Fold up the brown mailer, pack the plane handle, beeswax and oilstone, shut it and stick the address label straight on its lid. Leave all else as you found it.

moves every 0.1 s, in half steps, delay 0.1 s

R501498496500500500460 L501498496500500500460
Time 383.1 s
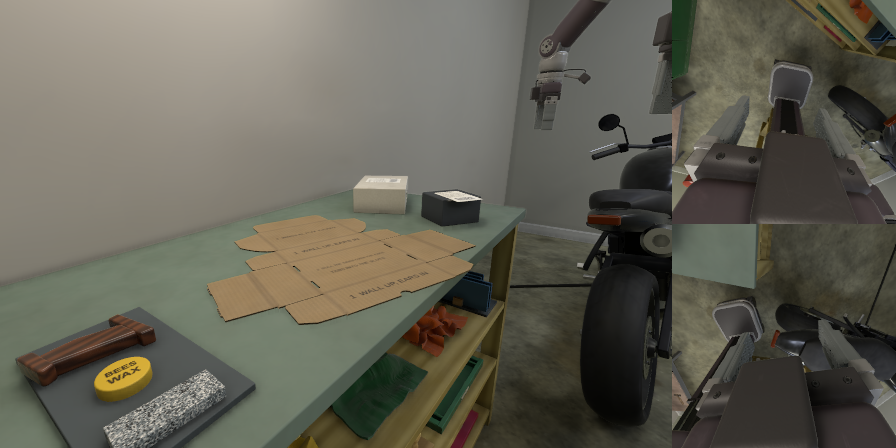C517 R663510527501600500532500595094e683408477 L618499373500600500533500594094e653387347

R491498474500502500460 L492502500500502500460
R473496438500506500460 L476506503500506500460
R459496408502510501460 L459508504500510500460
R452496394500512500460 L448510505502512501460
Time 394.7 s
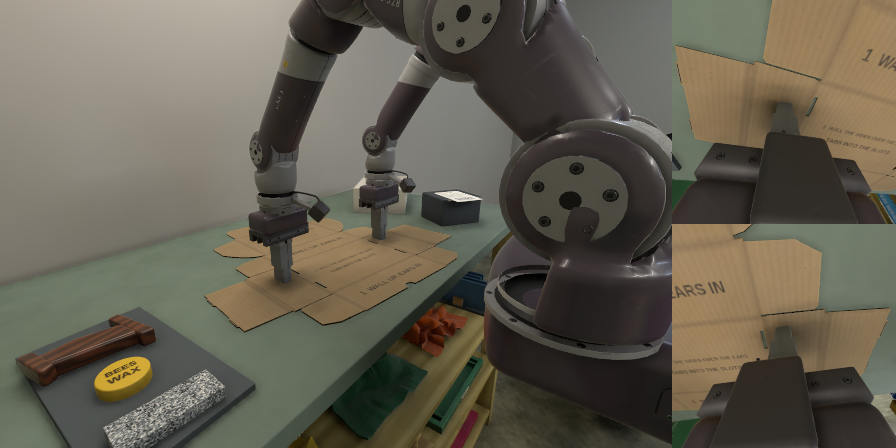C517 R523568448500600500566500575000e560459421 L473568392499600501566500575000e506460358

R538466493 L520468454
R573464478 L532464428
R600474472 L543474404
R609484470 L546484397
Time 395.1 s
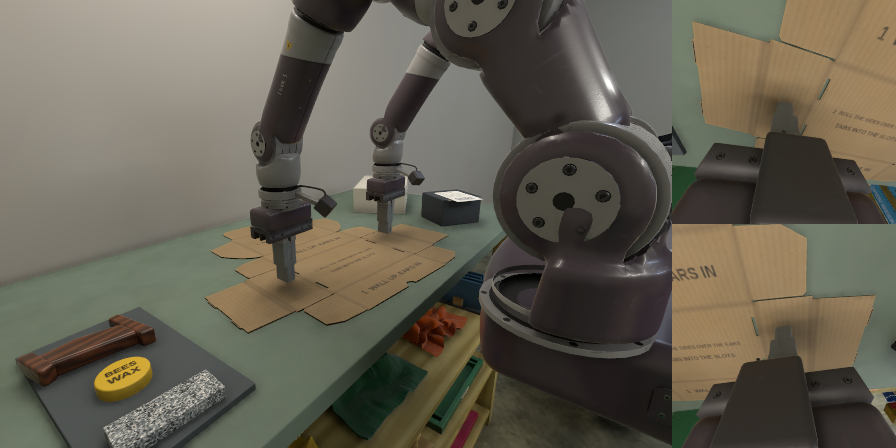C517 R533563446499600500566500575000e570450418 L478563381500600501565500576000e512451348

R607488471 L542488400
R593490476 L537490411
R577490481 L530490428
R545494488 L519494458
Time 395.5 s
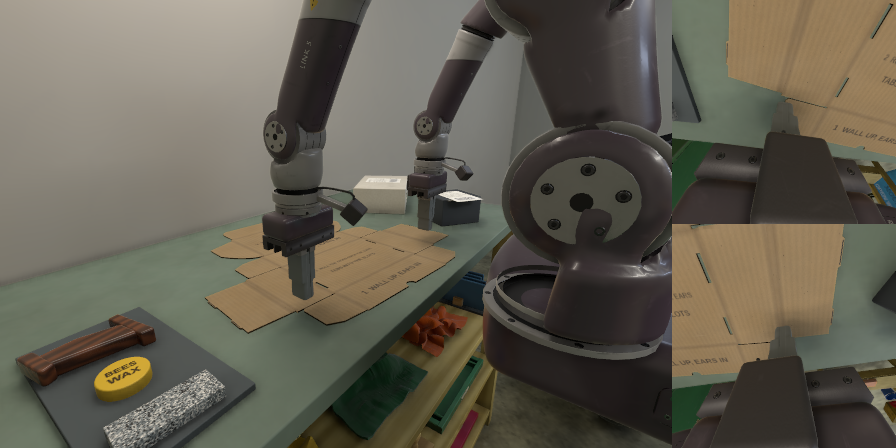C517 R554561440499600500566500575000e582443414 L486561361500600501565499576000e518444337

R518498495
hold
hold
hold
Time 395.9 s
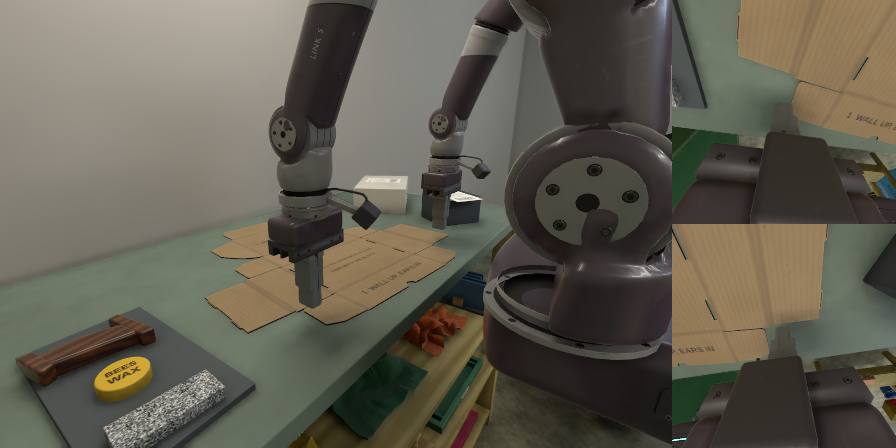C517 R558560439500600500566500575000e583443414 L488560358500600500566500576000e518444336

hold
hold
R502498499
hold
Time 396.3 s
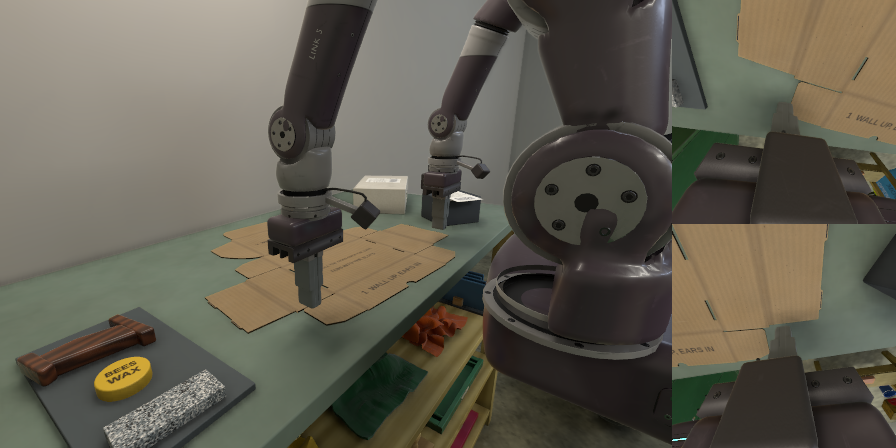C517 R558560439500600500566500575000e583443414 L488560358500600500566500576000e518444336

hold
R510516482500504500500 L494514500500506500500
R515532465500510500500 L487530500500510500500
R515536463500512500500 L485534502502512501500
R514530467500512500500 L485528502501512502500
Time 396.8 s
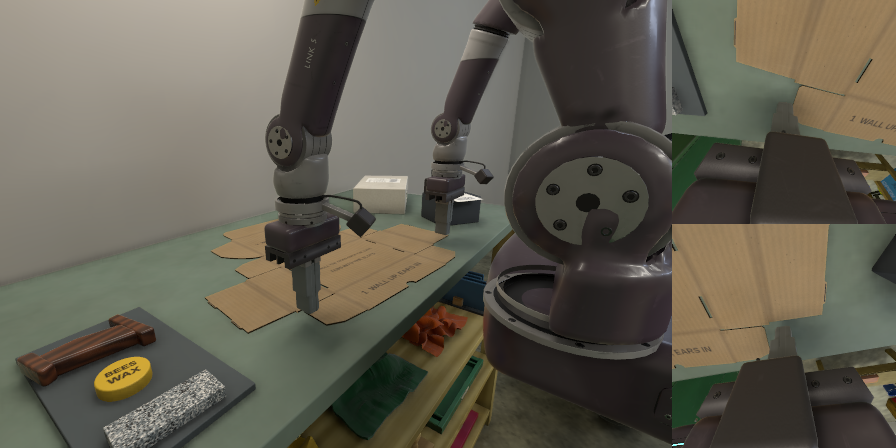C517 R560565435500600500569500572000e581444414 L486564358500600500569500572000e513447339

R509522478 L493520502
R503514490 L502514501
R501510498 L504510501500500500500
R499508498 L502508501
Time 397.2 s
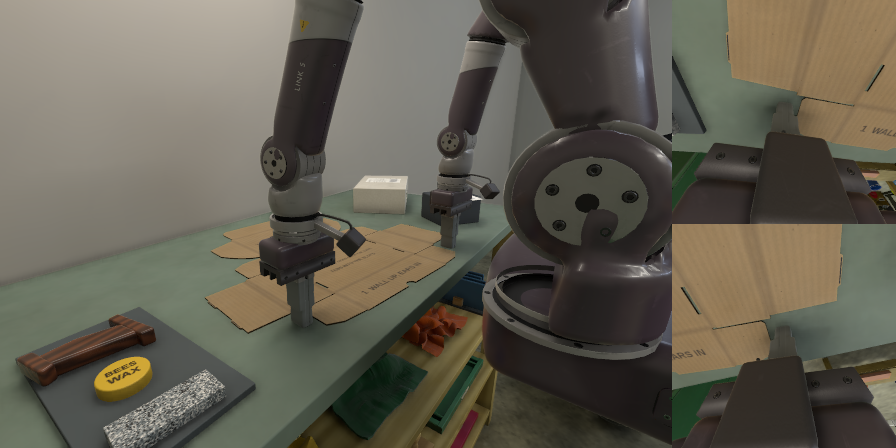C517 R561569431500600500572500569000e579446415 L485569359500600500572500569000e511449341

R499510498 L502508501
hold
hold
R497508495 L505506504
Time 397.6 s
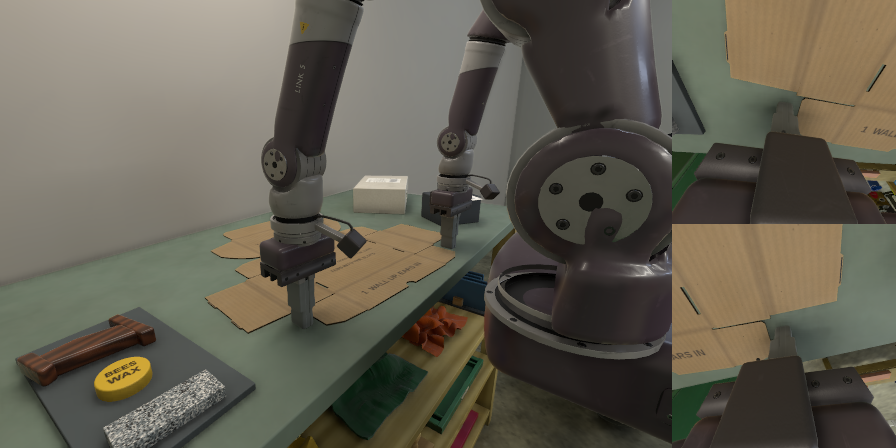C517 R561569431500600500572500569000e579446415 L485569359500600500572500569000e511450341

R494506492 L508504507
R491506489 L510504509
R487506488 L512504510
R487504488 L512502510
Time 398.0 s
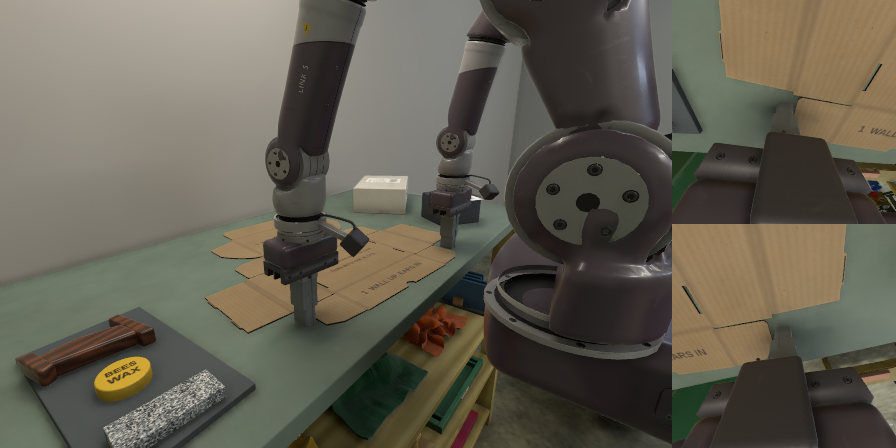C517 R560569430501600501572499570000e578446414 L486569360499600500572501569000e512449342

R487502488 L510500509
R490498491499502502500 L507496506
R494494498499500502500 L505492504
R489492509499494502500 L512492502502494499500
